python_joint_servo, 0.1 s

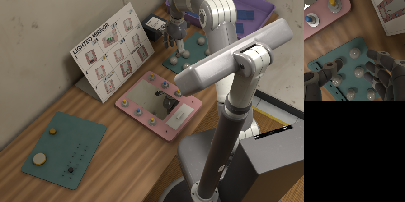R joints 4 43 2 82 -18 64 -21, 696 -30 120, 0 0 -100, 100 3 0, 53, tips 0 -40 176, 30 36 178, 0 36 178, -30 36 178. Torso joints 734. Base. Camera -357 430 1270, 55 -18 -81, -31 -95 0
arm.servo_j([0.068, 0.756, 0.028, 1.438, -0.322, 1.111, -0.363])
arm.gripper.move(0.053)
arm.move_thumb(0.000, -0.040, 0.176)
arm.move_index(0.030, 0.036, 0.178)
arm.move_middle(0.000, 0.036, 0.178)
arm.move_ring(-0.030, 0.036, 0.178)
torso.move(0.734)
base.move(0.000, 0.000, 0.000)

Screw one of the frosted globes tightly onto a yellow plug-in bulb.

arm.servo_j([0.066, 0.757, 0.027, 1.441, -0.319, 1.102, -0.357])
arm.gripper.move(0.052)
arm.move_thumb(0.000, -0.038, 0.176)
arm.move_middle(0.000, 0.037, 0.178)
arm.move_ring(-0.030, 0.037, 0.178)
